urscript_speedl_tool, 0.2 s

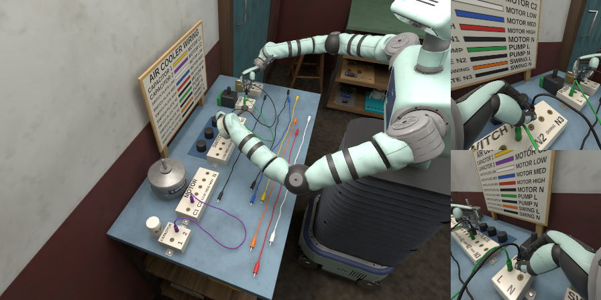R 85 730 1049, -6 69 -72, -100 0 8, 0, tips 13 31 105, 13 50 107, 5 37 55. L 6 731 843, 43 70 58, 80 0 -60, 1, tips 13 -30 105, 13 -50 105, 6 -38 54. Base. Camera 1581, -1 74 68, 100 2 0

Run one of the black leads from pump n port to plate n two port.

speedl(in_tool([-0.005, -0.005, 0.009, -0.21, -0.03, -0.22]), a=5) # right
rq_move(255) # right
set_thumb([0.000, 0.000, 0.000]) # right
set_index([0.000, 0.000, 0.000]) # right
set_middle([0.000, 0.000, 0.000]) # right
speedl(in_tool([0.000, 0.004, -0.001, -0.03, 0.02, -0.03]), a=5) # left
rq_move(255) # left
set_thumb([0.000, 0.000, 0.000]) # left
set_index([0.000, 0.000, 0.000]) # left
set_middle([0.000, 0.000, 0.000]) # left
set_base([0.000, 0.000, 0.00])
